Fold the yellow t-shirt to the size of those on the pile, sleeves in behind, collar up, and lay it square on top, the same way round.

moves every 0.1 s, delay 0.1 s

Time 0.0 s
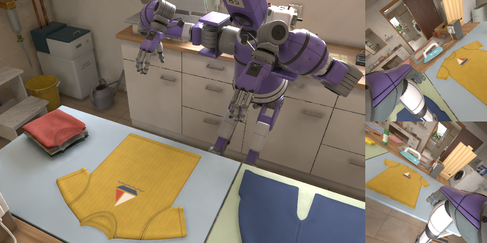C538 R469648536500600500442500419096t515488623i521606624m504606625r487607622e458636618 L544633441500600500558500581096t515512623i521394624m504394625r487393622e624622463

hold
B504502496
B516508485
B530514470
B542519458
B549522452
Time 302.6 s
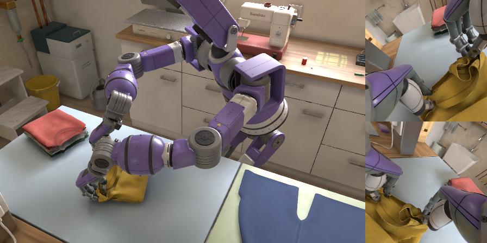C538 R430696455518598494402518497000t516544622i519559625m505556625r487551621e446648535 L427707422520598504597481485005t515473624i521451625m504454625r487453622e515650414

L502497500
L502495499e500495498
L501493499e501493498
L501491499
L501490499
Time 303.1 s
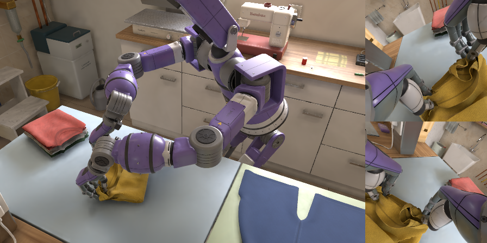C538 R430697455518598494402518497000t516544622i519559625m505556625r487551621e446648535 L428705422520598504597481485005t515473624i521451625m504454625r487453622e515649413

L501487499500500501500
L501485499
L501484499
L500487499
L500493500
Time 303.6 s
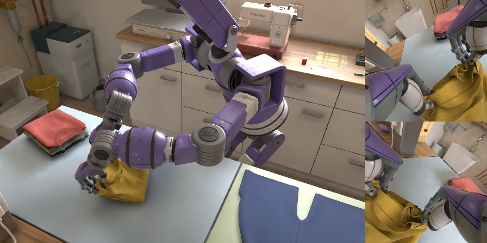C538 R430696455518598494402518497000t516544622i519559625m505556625r487551621e446648535 L428698421519598504597482485005t515473624i521451625m504454625r487453622e517646412

hold
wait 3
R502498499 L500498499500500501500
R504495499500499501500 L501495499
R505492499 L502492499500499501500
R505491499 L503491499500499501500
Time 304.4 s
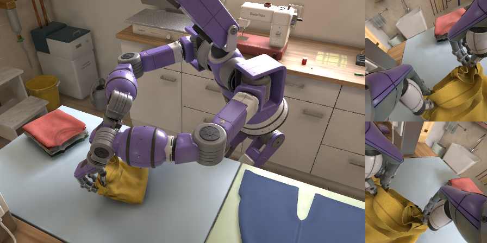C538 R430695455517598494402517496000t516544622i519559625m505556625r487551621e446648535 L429696421518598504597483485005t515473624i521451625m504454625r487453622e517645411

R505490499500500501500 L503491499
R506489499500499502500 L502490499500500501500
R506487500 L502488500500499502500
R506486500500500501500 L502486500500499502500
R506485500500500502500 L502484501501500502500
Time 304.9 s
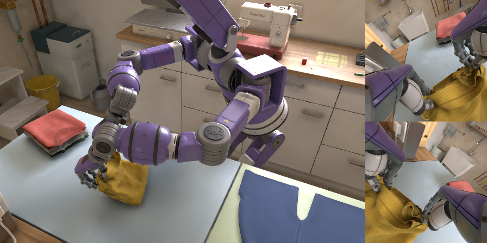C538 R433690455515599494401515495000t516544622i519559626m505556625r487551621e446645534 L430691421515599504598485487005t515473624i521451625m504454625r487453622e520643410

R505483501 L501483501501500502500
R504481503501500502500 L501482502500500502500e503490498
R504480504500500503500 L501480502500500502500e503489498
R504477504500501503500e499479502 L501476503500501503500e503489498
R504475505501501503500e500471503 L501474504500501503500
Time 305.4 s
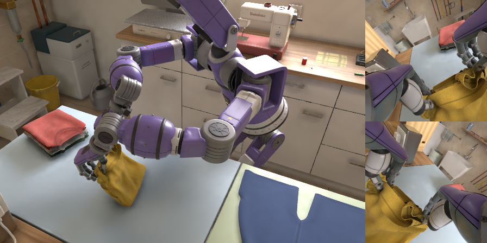C538 R436681455511599494401511495000t516544622i519559626m505556625r487551621e446640534 L430681421511599504599489487005t515472624i521451625m504454625r487453622e522639408

R504469506501502503500e502464502 L500469506500502504500
R503467507500503503500e503463503 L499467508501503504500
R503467508500504504500e505466504 L498467509501504503500
R504468508501504504500e508463503 L497467510500505503500
R504473509501505503500e508468504 L497473512500505503500
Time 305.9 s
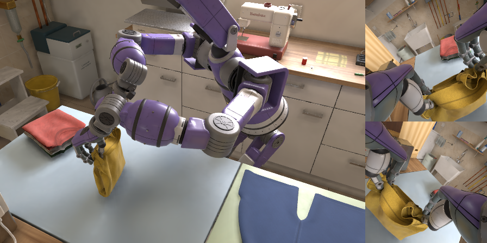C538 R437665459504600494400504500000t516544622i519559626m505556625r487551621e447622536 L430665425505600505598496483005t515472624i521451625m504454625r487453622e523633408

R504477510501505503500e508472505 L497477513501505503500
R503482511501505502500e506479506 L496482513501505503500
R503486512501504502500e505482506 L495487514501505502500
R501488513501505502500e506481507 L494488516500505501500t504461483
R500489514501506502500e505484508 L493488518500505502500
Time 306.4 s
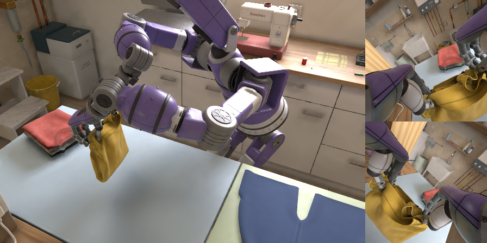C538 R439654464499600496400499508000t516544622i519559626m505556625r487551621e451609539 L428654432500600505596501474005t516472624i521451625m504454625r487453622e520629410

R500490516501506502500e502490510 L493490520501506502500
R499490518500506502500e503487512 L492490521501506502500
R498491518500506501500e505484513 L491491522501506501500
R497491519501507501500e504486513 L490491524501507501500
R497492520501506501500 L490492524501507501500
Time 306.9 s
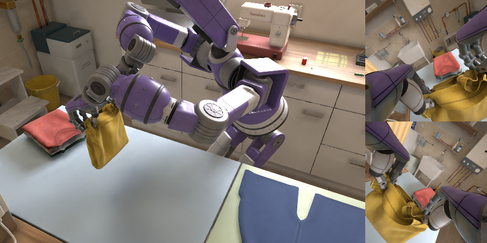C538 R438648473495600496402496519000t516544622i519559626m505556625r487551621e453601544 L424649442498600506593504464005t517472624i521450626m504454625r487453622e514627414

R497494520501506501500 L489493524500507502500
R496495521501507501500 L488495525500506502500
R496495520501507501500 L489496525500506501500
R496496520501507501500m500489495 L489496525501507501500
R495496520501507501500 L489496524501507501500
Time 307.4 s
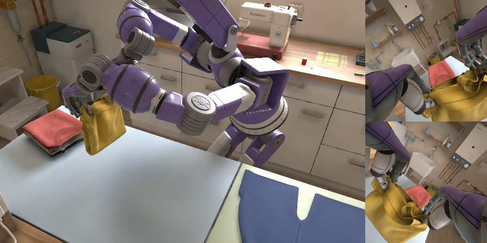C538 R437645484493600499405493531000t516544622i519559626m505556625r487551621e453598551 L418645455497600507588506453005t518471624i521450626m504454625r487453622e506625421

R495497519501506501500r500499500 L489497524501506501500
R495498519501506500500 L489498524500506501500
R496499518501506500500t504529484 L490499522500505501500
R496499517500505500500 L490499520501505501500
R496499515500505500500 L491499519501505500500
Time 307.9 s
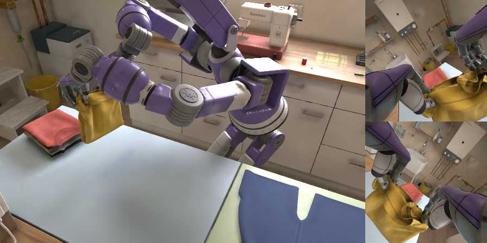C538 R434644494491600501409492542000t516545622i519558626m504555625r487551621e452598558 L412644468496600508582508443004t519471624i521449626m504454625r487453622e499625430

R496499514501505500500i501476490 L492500517500504500500
R498500509 L496500511500503500500
L499500503
Ri502475489r500499500
hold
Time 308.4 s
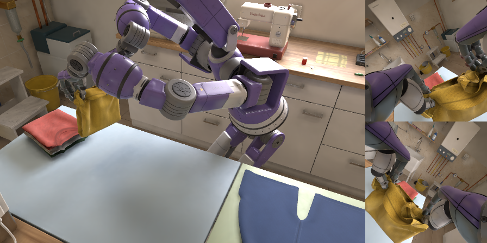C538 R433643500491600502412492547000t515545622i518558626m504555625r487551621e452598562 L409644475497600509578508438004t519471624i521449626m504454625r487453622e495624437

Rt505530483
Rm501489495
hold
Ri501475489
Rm501489494
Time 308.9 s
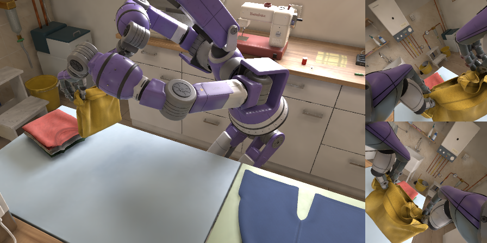C538 R433643500491600502412491547000t516544622i518558626m504555625r487550621e452598562 L409644475497599510578509438004t519471624i521449626m504454625r487453622e495624437

R500500500499500500500
Rr500499500
hold
hold
hold
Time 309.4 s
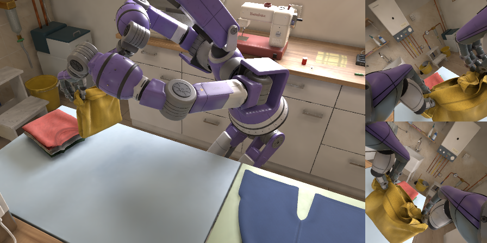C538 R433643499491600501412492547000t517545622i521558626m504553625r487549621e452598562 L409644474497599510578509438004t519471624i521449626m504454625r487453622e495624437

hold
hold
hold
hold
hold
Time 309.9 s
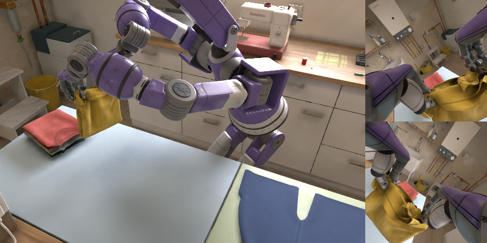C538 R433643499491600501412492547000t517545622i521558626m504553625r487549621e452598562 L409644474497599510578509438004t519471624i521449626m504454625r487453622e495624437

hold
hold
hold
hold
hold
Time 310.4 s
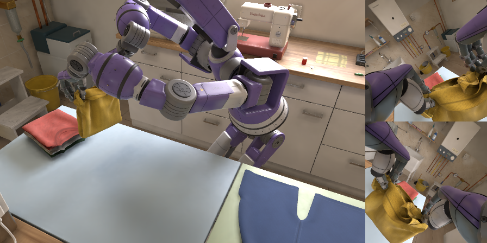C538 R433643499491600501412492547000t517545622i521558626m504553625r487549621e452598562 L409644474497599510578509438004t519471624i521449626m504454625r487453622e495624437

hold
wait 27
B502498500
B506494500
B511488500
B517483499
